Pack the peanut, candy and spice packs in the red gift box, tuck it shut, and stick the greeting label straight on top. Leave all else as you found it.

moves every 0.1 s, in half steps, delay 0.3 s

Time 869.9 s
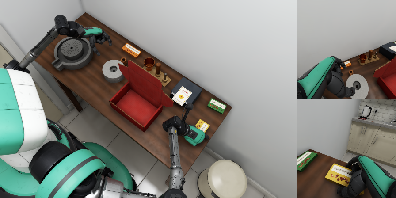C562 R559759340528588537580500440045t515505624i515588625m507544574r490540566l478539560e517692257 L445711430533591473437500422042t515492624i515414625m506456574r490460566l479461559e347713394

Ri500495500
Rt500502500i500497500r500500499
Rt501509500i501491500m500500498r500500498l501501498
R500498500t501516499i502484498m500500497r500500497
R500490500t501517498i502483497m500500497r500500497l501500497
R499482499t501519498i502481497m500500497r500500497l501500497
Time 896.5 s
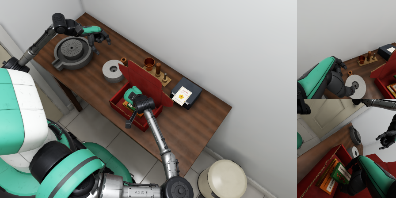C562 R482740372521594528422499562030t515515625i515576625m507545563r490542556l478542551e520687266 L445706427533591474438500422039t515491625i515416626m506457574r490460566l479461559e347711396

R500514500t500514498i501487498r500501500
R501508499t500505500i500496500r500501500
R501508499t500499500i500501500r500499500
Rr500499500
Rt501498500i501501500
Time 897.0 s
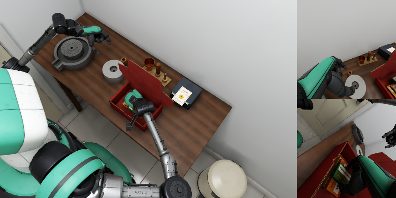C562 R482747372522593529422499562030t515515624i515576625m507545563r490543556l478542551e519690266 L445706427533591474438500422039t515491625i515416626m506457574r490460566l479461559e347711396

Rt501498500i501502500
Rt500495500i500506500m500500502r500500501l500499501
Rt500493500i500510500m500499506r500499502
Rt500495500i500510500m500500506r500499506l501498505
Ri500508500m500500506r500499504l501499504
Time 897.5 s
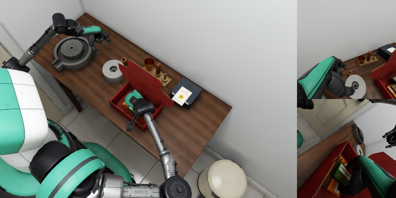C562 R483748372522593529422499562035t515512625i516579625m507545563r490542556l478542551e519690266 L445706427533591474438500422039t515491625i515416626m506457574r490460566l479461559e347711396

R500496500m500500505l501498504
R499488499i500501500m500499504r500500502l500500504
R497472497t500501500m500500503r500500505l500500504
R496454493499502501500t500506500i500494500m499500500r500500503l500501502
R498436487500506503500t500501500i500498500m500500501r500500503l501500501
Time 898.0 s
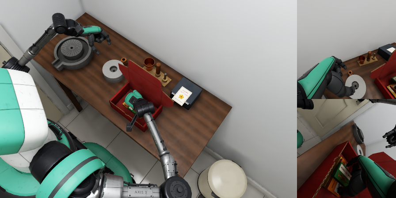C562 R483748372522593528422499562047t515506625i515592625m507544572r490541561l479539556e519690266 L445706427533591474438500422039t515491625i515416626m506457574r490460566l479461559e347711396

R504426482502510507500t500501500i500498500
R508420477500516511500t500506500i500493500m500500499r500500499l500500499
R517420474500524517500t499500500i500498500m499500500r499500500l500499500
R524424473500528520500t500505500i500494500m500500499r500500499l500500499
R529426473499530521500t500497500i500501500m500500501r500500501l500500501
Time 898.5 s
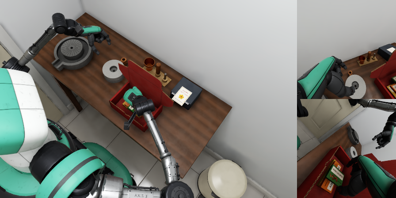C562 R483733369520594528425496566042t515509625i515588625m506543574r490540566l479539560e520686262 L445706427533591474438500422039t515491625i515416626m506457574r490460566l479461559e347711396

R531426474499532521500
R531426474500532523500e492462453
R532428473502532521500
R535430473502532521500
R538442473499532521500
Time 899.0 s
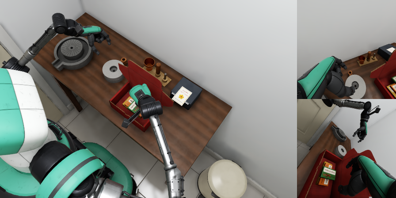C562 R489713361510597524447485584039t515510625i515584626m506544574r490540566l478539560e519678251 L445706427533591474438500422039t515491625i515416626m506457574r490460566l479461559e347711396

R546456475500532520500
R555474478500532520500
R560486478500532520500
R566496478500534517500
R566500478500534517500
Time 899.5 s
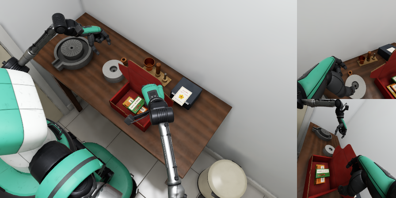C562 R499699355498597523477477595040t515509625i515585626m506544574r490540566l478539560e516670239 L445706427533591474438500422039t515491625i515416626m506457574r490460566l479461559e347710396

R563502478500532517500
R556504479500532520500
R549506481500532520500
R541510481502532521500
R534510483502532521500
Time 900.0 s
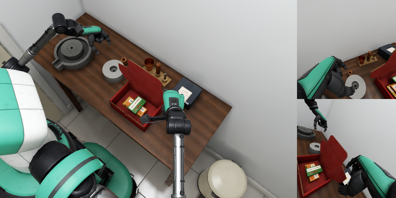C562 R516698349489596525510476596040t515509625i515585626m506544574r490540566l478539560e511667230 L445706427533591474438500422039t515491625i515416626m506457574r490460566l479461559e347710396

R531512483502530521500
R531512483502530521500
R531512483502530521500
R529512484502532521500
R528514483500530523500
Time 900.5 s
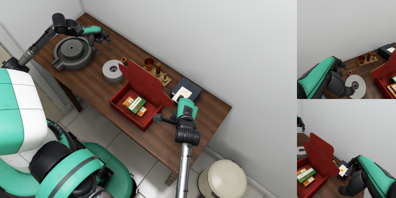C562 R525701345478592531541480589040t515509625i515585626m506544574r490540566l478539560e508665225 L445706427533591474438500422039t515491625i515416626m506457574r490460566l479461559e347710396

R529514481500530523500
R529512481502530521500
R527510484503528520500
R522510486502526518500
R517508488500520514500
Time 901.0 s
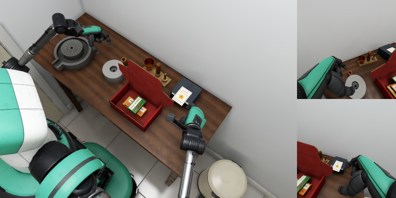C562 R532703341470587539565489575040t515509625i515585626m506544574r490540566l478539560e505663222 L445706427533591474438500422039t515491625i515416626m506457574r490460566l479461559e347710396

R513504493500512508500e497506494
R507502496500506506500
R503500500500504503500
R500500500
hold
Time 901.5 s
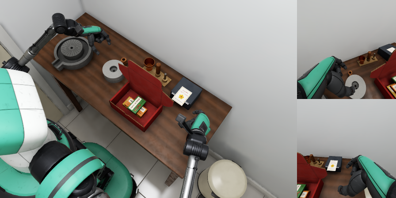C562 R538706338466582546580499560040t515509625i515585626m506544574r490540566l478539560e503663221 L445706427533591474438500422039t515491625i515416626m506457574r490460566l479461559e347710396

hold
B496500500
B484501501
B467501502
B455501502
B450502502
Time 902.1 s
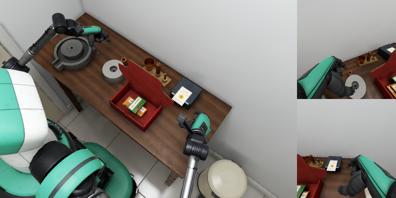C562 R538706338466582547581500559040t515509625i515585626m506544574r490540566l478539560e503663220 L445706427533591474438500422039t515491625i515416626m506457574r490460566l479461559e347711396

B453502502
B463501502
B479500501
hold
hold
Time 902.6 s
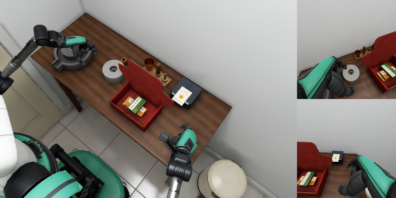C562 R522705321466582547580499559040t515509625i515585626m506544574r490540566l478539560e489663205 L429705409534591474438501421039t515491625i515416626m506457574r490460566l479461559e332711379

hold
hold
hold
hold
hold
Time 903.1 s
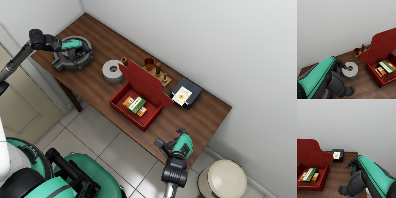C562 R520706319466582546580500560040t515509625i515585626m506544574r490540566l478539560e486663201 L427706407533591474438500421039t515491625i515416626m506457574r490460566l479461559e329711375

hold
hold
hold
L507494496t500496500i500502500
L521488493503500500500t500495500i500507500
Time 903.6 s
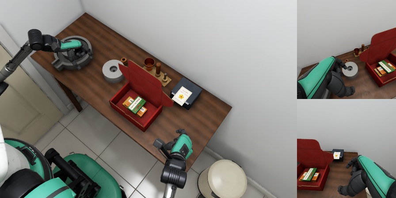C562 R520706318466582546580500560040t515509625i515585626m506544574r490540566l478539560e486663201 L426706406533591474438500421039t515491625i515416626m506457574r490460566l479461559e329711375

L539480488506500500500i500509500
L555470484507500501500t500494500i500505500
L573462476510498501500t500490500i500506500
L584456473513498501500t500491500i500506500
L589452469513498501500t500496500i500506500
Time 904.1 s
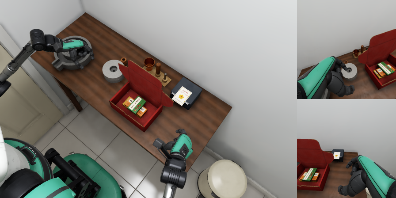C562 R519706318466582546580500560040t515509625i515585626m506544574r490540566l478539560e486663201 L430704405533591476438502421032t515486625i515422626m506457574r490460566l479461559e333710377

L589450469514498500500t500499499i500503499
L590450468516498498500t500493498i500508498m500500499r500500499l500500499
L589452466517498500500t500498500i500501500m500500501r500500501l501500500
L589456466517498500500m500500501r500500501
L590464465520498500500l500500501
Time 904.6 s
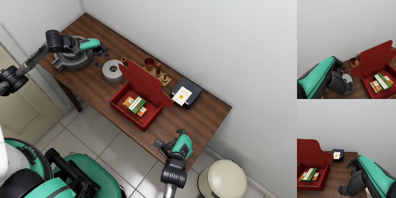C562 R520706318466582546580500560040t515509625i515585626m506544574r490540566l478539560e486663201 L452692398532594485439509421019t515477625i515430626m506457574r490460566l479461559e355704381

L591478463521498501500t500501500e570460485
L590490465521498501500e559450488
L582500471520498500500r500500499e549456487
L568508476518498501500
L548510482514498500500
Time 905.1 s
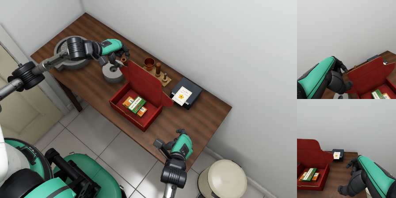C562 R520706318466582546580500560040t515509625i515585626m506544574r490540566l478539560e486663201 L476683390531595501440521423016t515475624i515431626m506457575r490460567l479461560e377693379

L531506488508500500500
L515504496
L504502499501500499500
hold
hold
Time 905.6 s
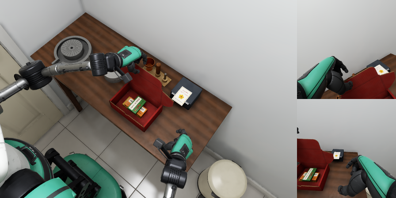C562 R520706318466582546580500560040t515509625i515585626m506544574r490540566l478539560e486663201 L491683384530594515441531425017t515476624i515431626m506457575r490460566l479461560e388685374

L501510501t500498500i500502500
L503522503t500496499i500505499m500500499l500500499
L504536504t500498500i500503500
L507542504t500499500i500502500
L506538503t500494499i500506498m500500499r500500499l501500499
